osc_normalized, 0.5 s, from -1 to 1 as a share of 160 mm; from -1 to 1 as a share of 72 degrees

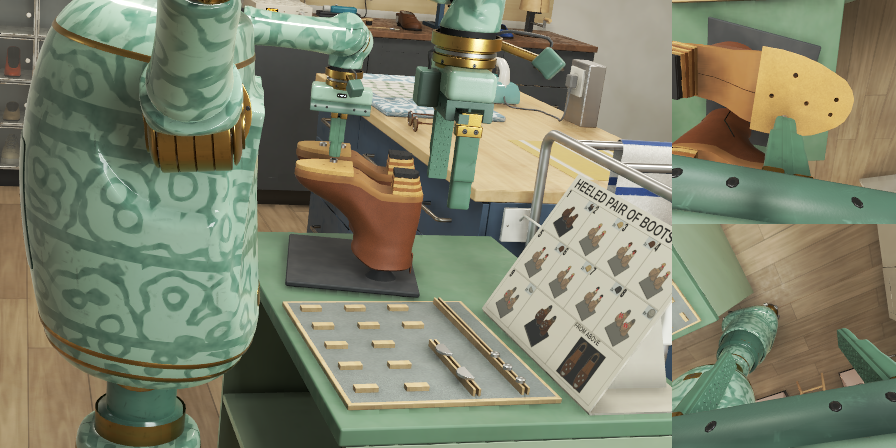R 319 -352 432, 0 0 -100, 0 -100 0, 110. L 297 579 247, -2 0 -100, -100 7 1, 0. Base. Camera 84 -1454 702, 11 95 -28, 99 -8 10

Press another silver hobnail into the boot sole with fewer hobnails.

[0.000, 0.000, 0.000, 0.000, 0.000, 0.000, -1.00, 0.169, -0.347, 0.210, -0.001, 0.002, 0.022, 0.66, 0.000, 0.000, 0.000]
